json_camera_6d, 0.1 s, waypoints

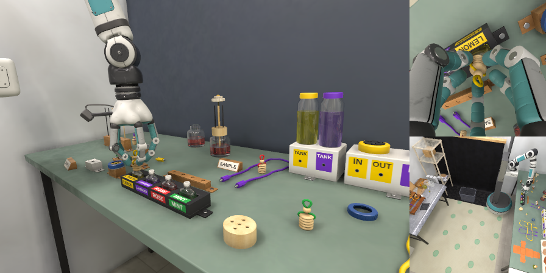R -177 54 596, 5 98 21, 59 -20 78, 32, tips 0 -24 146, 22 -7 146, 14 20 147, -14 19 147, -23 -7 146. Base. Camera 249, -5 -98 -21
{"arm": {"position": [-0.177, 0.054, 0.596], "rotation": [-0.804, -0.085, 0.589, 0.593, -0.202, 0.780], "gripper": 0.032, "thumb": [0.000, -0.024, 0.146], "index": [0.022, -0.007, 0.146], "middle": [0.014, 0.020, 0.147], "ring": [-0.014, 0.019, 0.147], "little": [-0.023, -0.007, 0.146]}, "base": [0.000, 0.000, 0.000]}

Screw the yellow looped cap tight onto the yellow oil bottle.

{"arm": {"position": [-0.177, 0.056, 0.596], "rotation": [-0.981, 0.011, 0.196, 0.188, -0.218, 0.958], "gripper": 0.032, "thumb": [0.000, -0.023, 0.146], "index": [0.021, -0.006, 0.146], "middle": [0.014, 0.020, 0.147], "ring": [-0.014, 0.018, 0.146], "little": [-0.023, -0.007, 0.146]}, "base": [0.000, 0.000, 0.000]}
